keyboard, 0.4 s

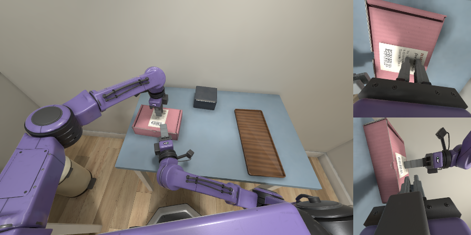R -55 529 340, -17 10 98, -2 -99 10, 12. L -85 557 454, 0 100 0, 17 0 99, 16. Base. Head -8 53. Camera 634, 0 80 60, 100 0 0

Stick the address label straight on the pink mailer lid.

R> d79 r23 w27 e4 z16 L> a3 r19 s23
